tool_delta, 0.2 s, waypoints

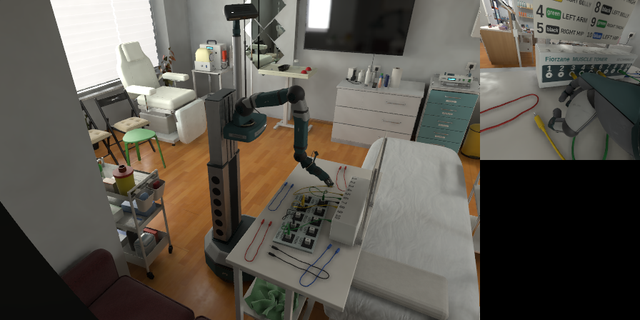R 491 1019 1493, 54 83 16, 38 -7 -92, 9, tips 18 30 106, 18 64 108, 7 43 74. Base. Camera 1915, -1 49 87, 100 3 0

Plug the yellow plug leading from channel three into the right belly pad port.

R494494511498516515501t500500500m500501499 B500500500
